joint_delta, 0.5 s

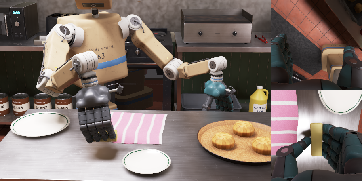R joints 51 44 71 43 -108 47, 679 -450 977, 25 5 -97, 69 -71 14, 30, tips 0 -29 180, 43 26 183, 14 26 183, -14 26 183, -43 26 183. L joints 40 24 76 24 -113 96, 613 332 808, 0 1 -100, 0 -100 -1, 156, tips 0 97 180, 43 -93 183, 14 -93 183, -14 -93 183, -43 -93 183. Torso joints 463. Camera 1705 -1188 1592, -70 62 -34, 67 75 -1

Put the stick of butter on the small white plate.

R598426354394649474485t500506498i500497499m500497499r500497499l500497499 L499500502500499501500
